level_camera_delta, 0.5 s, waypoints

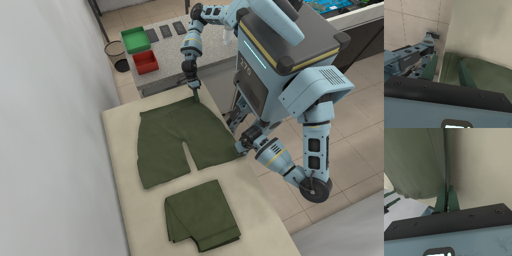R 0 1021 772, 20 82 -54, -30 57 76, 4. L 243 1012 402, -1 100 1, -93 0 -36, 44. Base. Camera 1041, -3 88 48, 100 3 0

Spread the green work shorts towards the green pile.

R500501500500498500502 L499517500 B500500500
